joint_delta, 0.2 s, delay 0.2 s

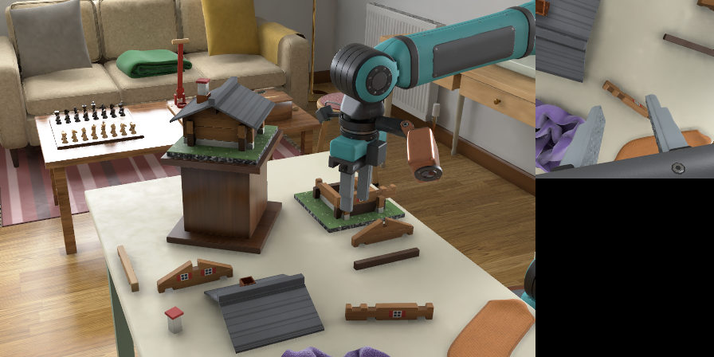R joints -16 0 96 0 84 -117, 638 169 212, 0 0 -100, -73 -68 0, 44. Base. Camera 945 1125 713, -14 -89 -42, -99 16 0

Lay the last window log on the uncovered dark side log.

R495507522531493408494 B500500500
